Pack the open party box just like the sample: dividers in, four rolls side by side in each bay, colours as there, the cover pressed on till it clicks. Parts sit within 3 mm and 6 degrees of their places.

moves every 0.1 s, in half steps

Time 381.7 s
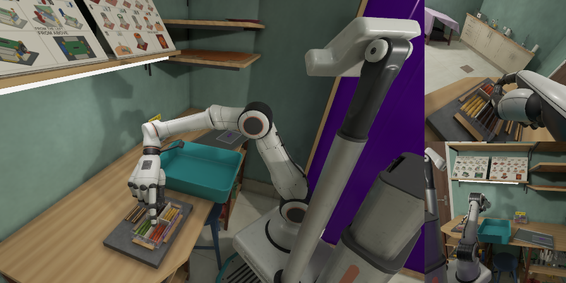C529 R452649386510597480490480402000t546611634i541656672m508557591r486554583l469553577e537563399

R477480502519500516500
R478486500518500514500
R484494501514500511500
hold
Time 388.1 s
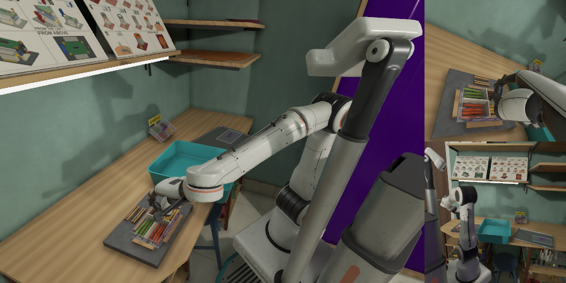C529 R468640365494600505440492580000t546611634i541655673m508557591r486554583l469553577e586549385

R518512483501548496500
R518512483501550496500
R518514483501548496500
R518516483501548496500
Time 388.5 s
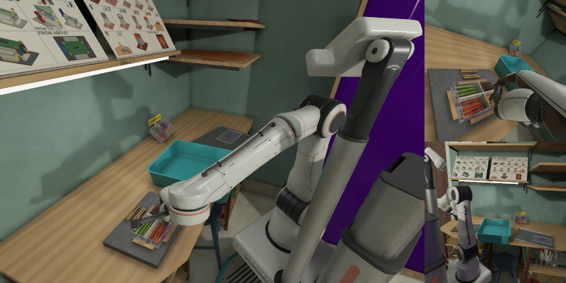C529 R471642362496600507473492596000t546611634i541655673m508557591r486554583l469553577e574550378

R518518483499546496500
R518520483499540496500
R514518489499528496500
R507510495498514498500
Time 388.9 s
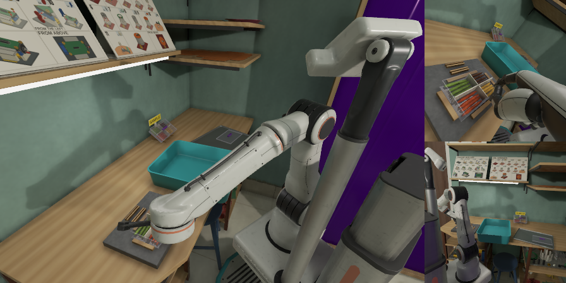C529 R474646358499600507498493600000t546611634i541655673m508557591r486554583l469553577e565552372

hold
R502500500500500498500
hold
hold
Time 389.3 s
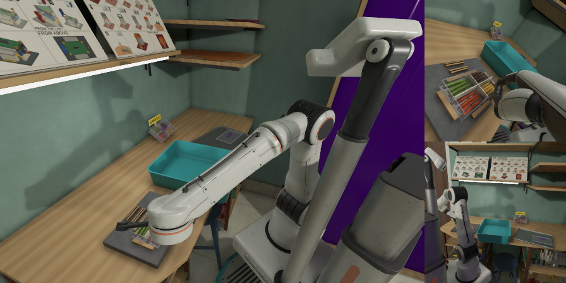C529 R474646358500600507499493600000t546611634i541655673m508557591r486554583l469553577e564552371

hold
hold
R502500502
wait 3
R500508500
R500518500500498502500
R500524500
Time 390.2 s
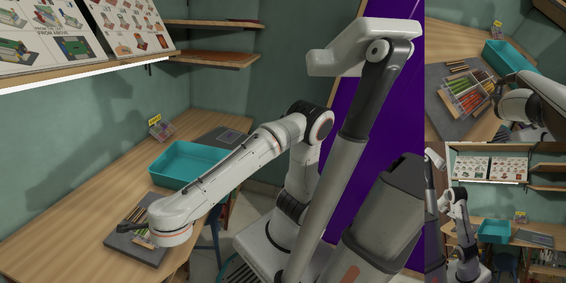C529 R474648358499600507498493600000t546611634i541655673m508557591r486554583l469553577e563552371

R502520500
R502516500
R502510500
R502504502
